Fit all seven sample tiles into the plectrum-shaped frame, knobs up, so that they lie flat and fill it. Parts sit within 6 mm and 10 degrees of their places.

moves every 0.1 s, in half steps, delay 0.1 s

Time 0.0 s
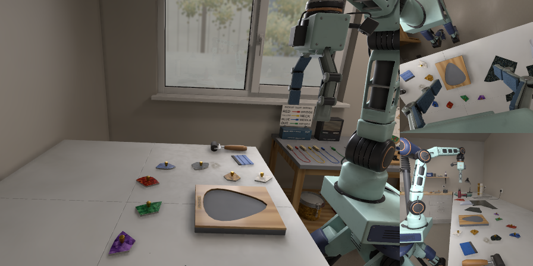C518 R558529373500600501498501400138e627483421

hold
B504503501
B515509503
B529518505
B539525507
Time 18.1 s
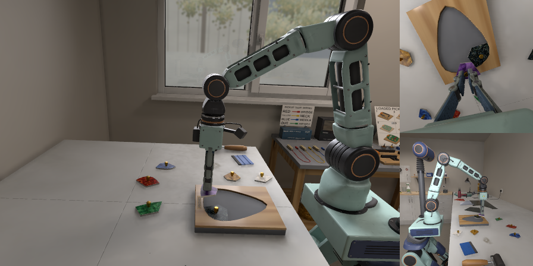C518 R513594409499600499493499400011e591485412

R509530509
R502518502
R500508500
hold
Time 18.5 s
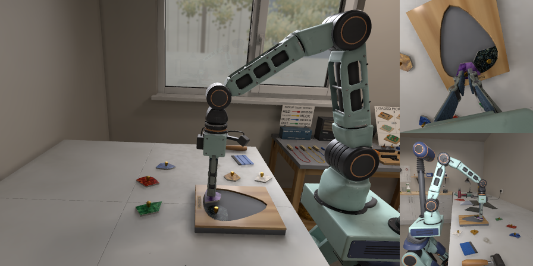C518 R515599411500600500493500400011e591485413

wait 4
R498502498
R496504499500502500500
R497506496
R498508498
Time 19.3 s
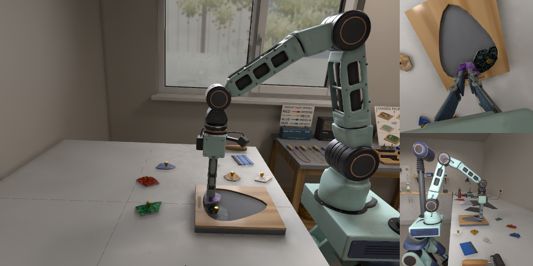C518 R515600410500600500492500400011e590485413

R498510498
R498508498
R498506498
R498506498
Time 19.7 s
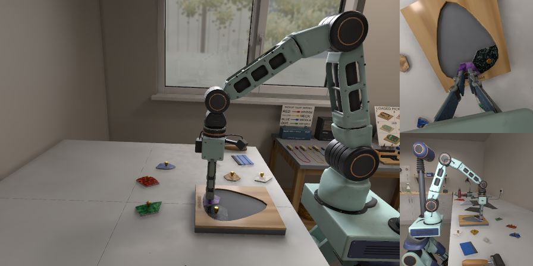C518 R514602410500600500492500400011e589485413

R496506499
R496504499
hold
R498504498
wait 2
R498502498500500500519
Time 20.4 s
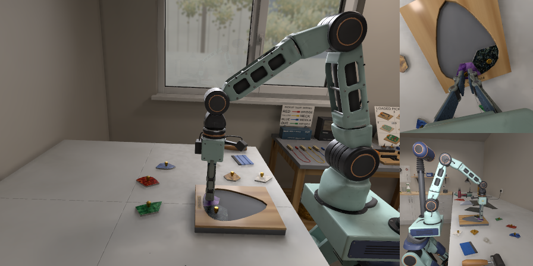C518 R514603410500600500492500400011e588486412

hold
hold
R500498500
R500490500
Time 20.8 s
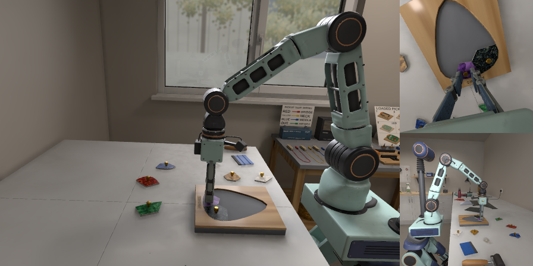C518 R514603409500600500492500400030e588486412

R498480502
R497464509500504500500
R491452518500512500512
R472458543500528500500
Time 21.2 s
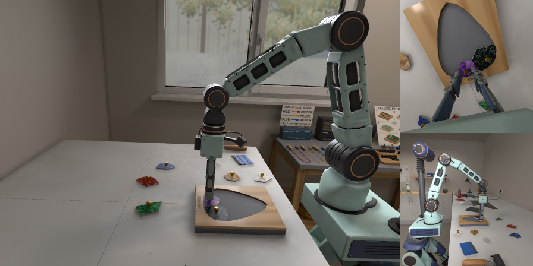C518 R513598410500600500491500400030e590485413

R456476570500546500500
R441492590500560500500
R435496601500568500500
R433500605500570500500
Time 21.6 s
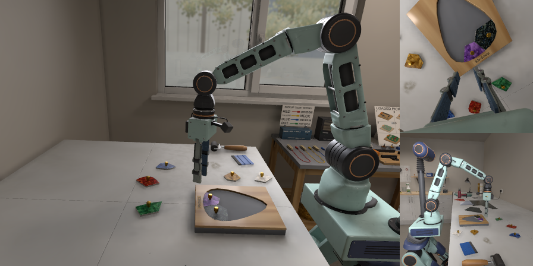C518 R504592424500600500460500409042e585487415

R432502610500572500500
R430504610500574500500
R431506606500572502500
R433508605500570502500
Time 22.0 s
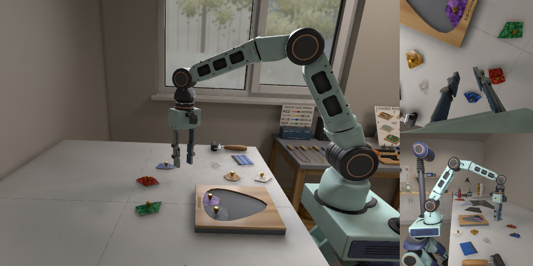C518 R489592447501600499418501443042e568496420

R437512601500568502500
R446512585502558502500
R459510563502542502500
R475504536500524502500
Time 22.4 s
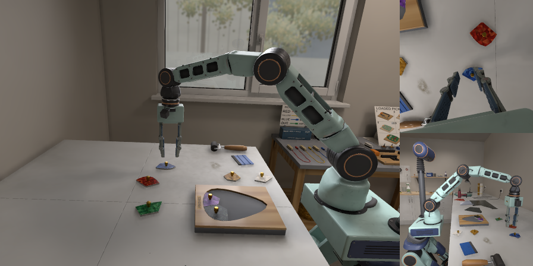C518 R476594469501600499400501491042e552510429

R490502516500510502500
hold
hold
hold
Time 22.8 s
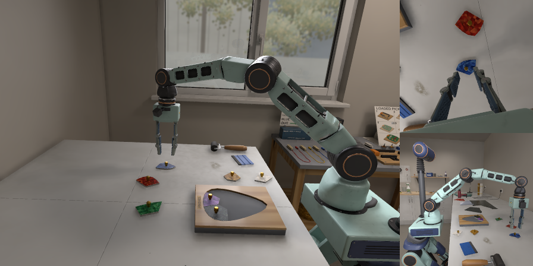C518 R472595474500600500400500503042e549514432

hold
hold
R498504500
R498512500
R500526500
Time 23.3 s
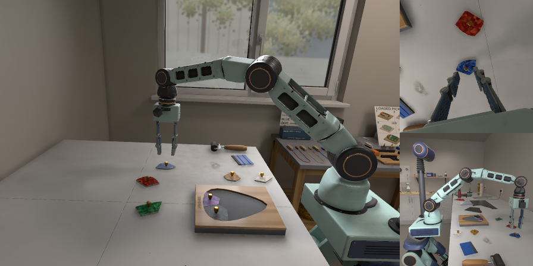C518 R472595474500600500400500502042e549514432

R502538498
R500544498
R500542500
R500528500
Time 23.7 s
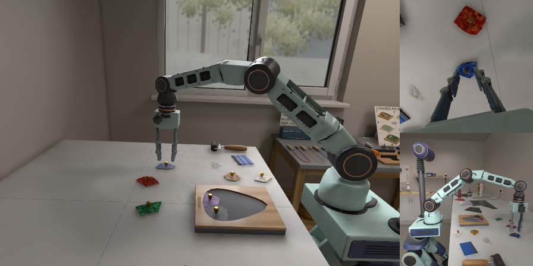C518 R472602474500600500400500502042e548516432

R500514500500500500460
R500508500500500500460
R500506500500500500460
hold
